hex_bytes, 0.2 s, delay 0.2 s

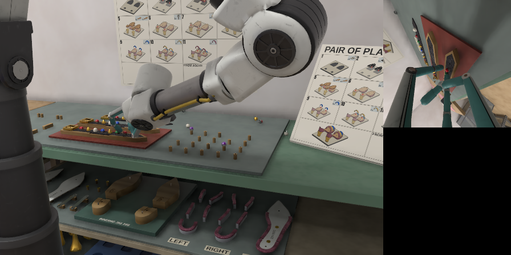R -198 319 992, -37 59 71, -62 41 -67, 39, tips 0 -17 200, -38 -22 123, -15 8 200. Base. Camera 361, -1 30 95, 100 3 0

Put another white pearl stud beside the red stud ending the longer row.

8E95E28227BD97B8DFC74800800800800800800800800800800800800
